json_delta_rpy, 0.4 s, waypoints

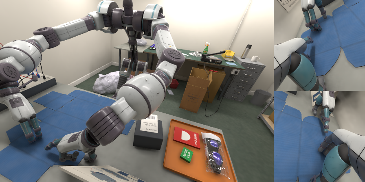R 891 -85 22, 1 0 -100, 42 91 0, 81, tips 21 7 153, 30 108 154, 6 108 154. L 913 171 2, 1 -2 -100, -31 95 -2, 69, tips 24 -26 133, 37 -177 120, 9 -54 93. Base. Camera 1109 436 491, -82 -25 -51, -34 94 9

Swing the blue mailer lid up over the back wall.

{"right": {"position": {"x": -1.3, "y": -0.9, "z": -10.6}, "rotation": {"roll": 0.6, "pitch": -0.1, "yaw": 0.1}, "grip": 0.54, "thumb": {"thumb_x": 0.9, "thumb_y": 3.6, "thumb_z": -0.2}, "index": {"index_x": -0.2, "index_y": -1.6, "index_z": 0.6}, "middle": {"middle_x": 0.0, "middle_y": -1.5, "middle_z": 0.2}}, "left": {"position": {"x": 1.3, "y": -0.2, "z": -2.9}, "rotation": {"roll": 0.0, "pitch": 0.1, "yaw": 0.0}, "thumb": {"thumb_x": 0.1, "thumb_y": -0.1, "thumb_z": 0.0}, "index": {"index_x": -0.3, "index_y": -0.3, "index_z": -0.3}, "middle": {"middle_x": 0.2, "middle_y": 0.0, "middle_z": 0.2}}}
